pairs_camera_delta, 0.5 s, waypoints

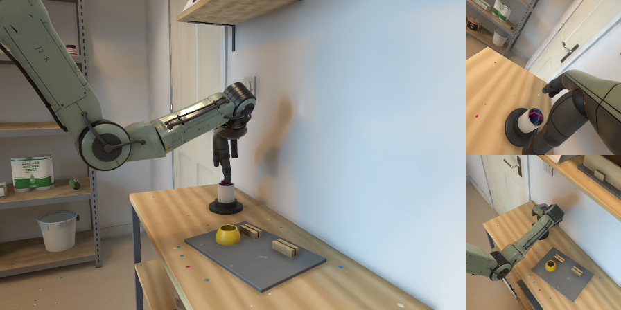R -28 42 1063, 1 95 32, -20 -31 93, 115, tips 20 -13 147, 31 123 150, 8 125 150, -13 48 80. Camera 1201, 1 -98 -19

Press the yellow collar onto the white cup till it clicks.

position x=+7 y=+31 z=-78 rotation rx=-3.0 ry=+4.3 rz=+1.4 grip=-9 thumb thumb_x=+0 thumb_y=+9 thumb_z=+3 index index_x=+0 index_y=-1 index_z=+1 middle middle_x=+0 middle_y=-2 middle_z=+0 ring ring_x=+0 ring_y=+0 ring_z=+0
